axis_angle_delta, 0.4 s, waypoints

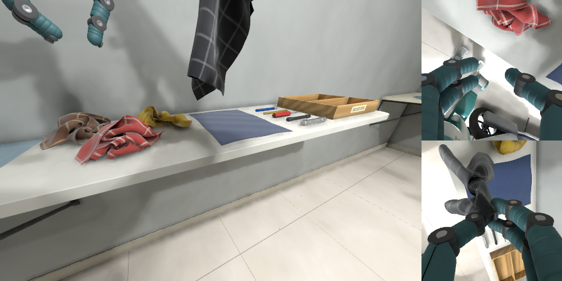R 522 -143 393, 31 -1 -95, 95 0 31, 0, tips 0 -6 146, 12 6 149, -12 2 146. L 469 96 224, 0 -1 -100, 64 -77 1, 30, tips 0 24 146, 12 -23 146, -12 -23 146. Base. Head -15 25. Camera 191 -24 169, 87 -23 -42, -26 -97 0

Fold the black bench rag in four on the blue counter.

right position: -0.1 0.1 0.0; rotation: -0.35 -0.92 0.20 0.1; gripper: 0.0; thumb: 0.0 3.0 -2.0; index: 0.0 -2.9 -1.6; middle: 0.0 -2.1 -1.3
left position: -0.1 0.0 0.0; gripper: 3.0; index: 0.0 0.0 0.0; middle: 0.0 0.0 0.0
base: -4.6 6.3 3.7
head: -0.1 0.0
